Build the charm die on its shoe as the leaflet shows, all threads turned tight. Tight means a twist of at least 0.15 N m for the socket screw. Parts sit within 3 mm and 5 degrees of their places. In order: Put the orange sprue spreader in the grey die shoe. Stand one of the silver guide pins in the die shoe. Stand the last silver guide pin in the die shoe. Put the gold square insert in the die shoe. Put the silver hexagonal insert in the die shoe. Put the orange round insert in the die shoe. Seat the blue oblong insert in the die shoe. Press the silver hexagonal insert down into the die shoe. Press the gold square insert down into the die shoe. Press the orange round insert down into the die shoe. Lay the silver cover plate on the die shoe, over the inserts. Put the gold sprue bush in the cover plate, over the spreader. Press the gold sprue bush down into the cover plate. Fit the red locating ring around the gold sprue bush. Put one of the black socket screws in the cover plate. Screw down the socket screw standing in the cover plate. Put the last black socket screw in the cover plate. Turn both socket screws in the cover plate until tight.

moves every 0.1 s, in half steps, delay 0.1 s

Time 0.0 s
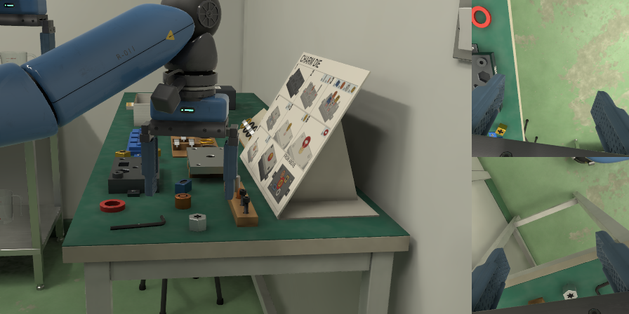C515 R487561423500600500400500506094e428527374 L404531500500600500400500506094e359494437

hold
B501501499
B503504495
B506507490
B508511485
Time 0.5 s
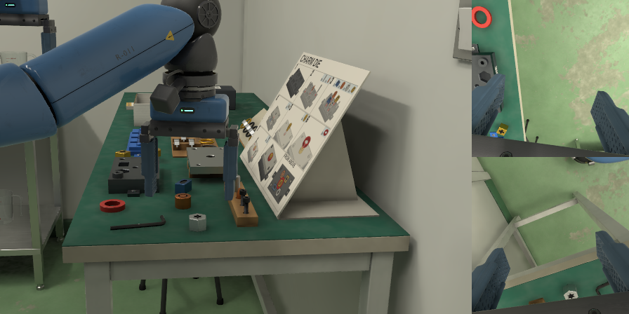C515 R486561422500600500400500507094e428527374 L404531501500600500400500507094e359494438

B511515481
B514518476
B518521472
L499500502 B520524468
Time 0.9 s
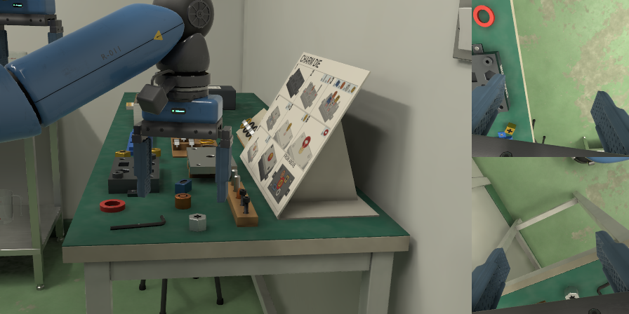C515 R484561421500600500401500514094e423527376 L407531504500600500401500514094e358494444

B522527464
B525530459
B527533455
B529535452
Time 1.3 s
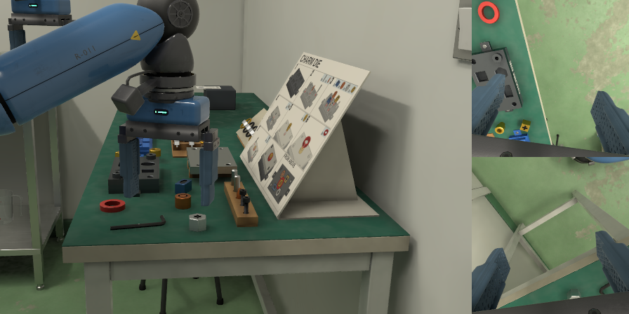C515 R479561419500600500403500525094e414527381 L413531510500600500403500525094e357494455

B531537449
B534539446
B535541443
B537543441
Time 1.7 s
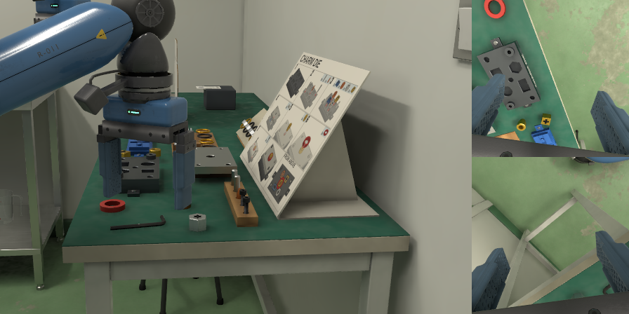C515 R472561416500600500409500540094e402527389 L421531517500600500409500540094e358494471

B538544439
B539545438
B540546436
B541547435
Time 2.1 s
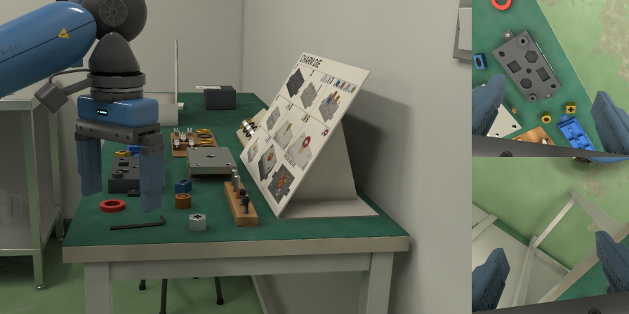C515 R465561415500600500416500555094e390527402 L431531523500600500416500555094e362494491

B541547434
B541547434
B541547434
B541547435
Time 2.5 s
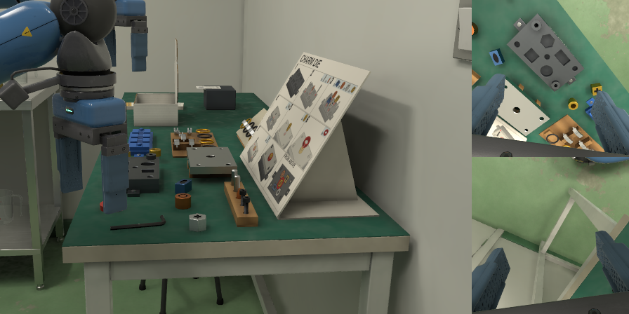C515 R456561415500600500429500571094e380527417 L445531528500600500429500571094e370494510

B540547435
B539546436
B539545438
B538544440
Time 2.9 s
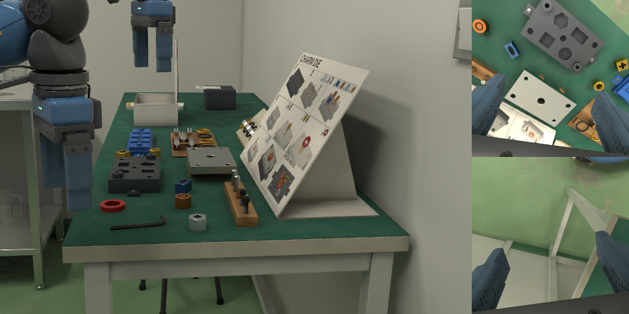C515 R446561418500600500447500585094e373527434 L461531530500600500447500585094e382494527

B536542442
B534540444
B532538447
B531537450
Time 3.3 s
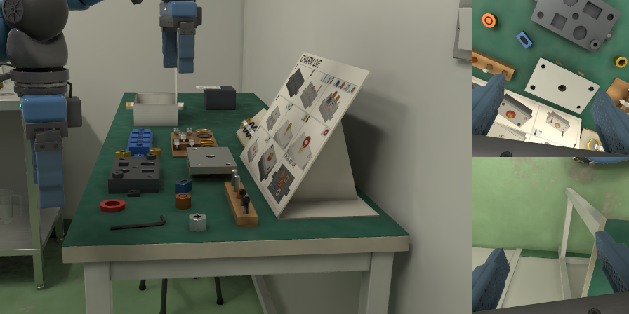C515 R439561421500600500462500593094e370527451 L473531529500600500463500593094e396494540

B529534453
B526532457
B523529461
B521526465
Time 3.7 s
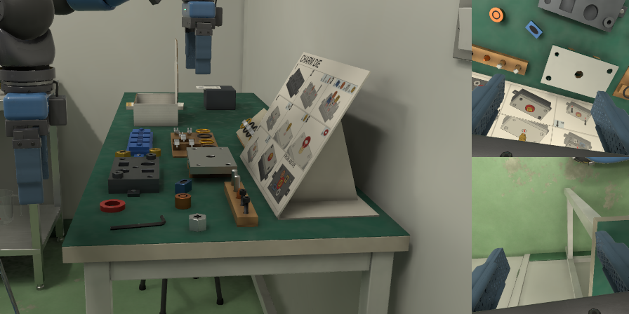C515 R435561424500600500474500597094e370527464 L482531527500600500475500597094e408494549

B519523469
B516520473
B513516477
B510513482
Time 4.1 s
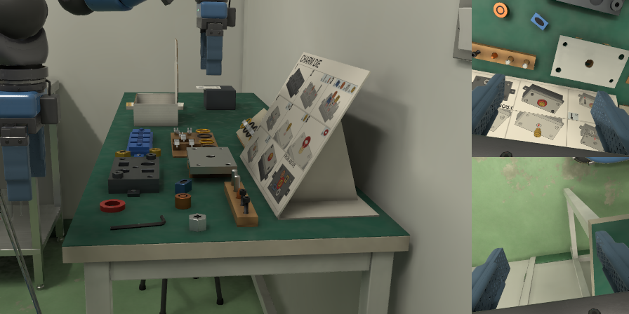C515 R431561427500600500484500599094e371527473 L489531525500600500484500599094e417494554

B508510488
B505506492
hold
hold
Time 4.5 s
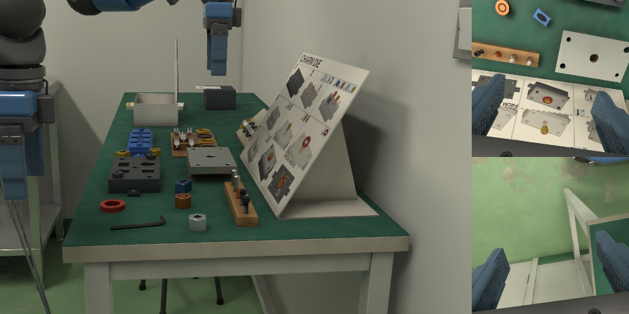C515 R430561428500600500488500599094e372527477 L492531524500600500488500599094e421494556

hold
R515502514500500500496 L486516512500504500497
R535506531500500500488 L474536528500508500490
R553508549 L461556543500512500500
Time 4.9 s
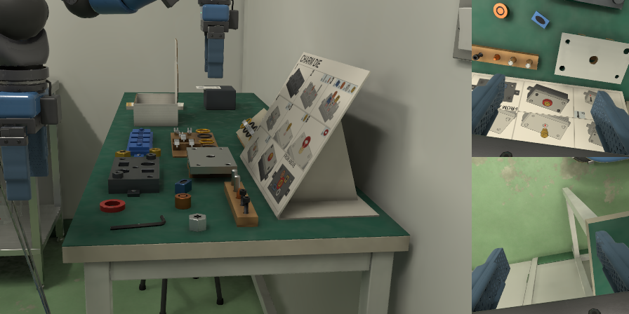C515 R432562430500600500488500599094e372527476 L489534525500600500491500600092e420495556

R566510562500500500488 L451568553500516500493
R574512565 L445576557500516500500
R574514565501500498492 L445576557500516500493
R574514565 L443572557500518500500
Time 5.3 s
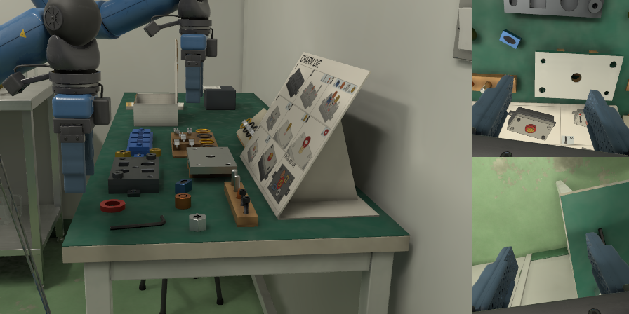C515 R447564443500600500488500599068e376527475 L479549536500600500502500600071e408508564

R575512566501500498492 L439566559500518500493
R575512566 L437560565502518501500
R575514566501498498492 L433550570502516501493
R575514566 L431538573500516500500
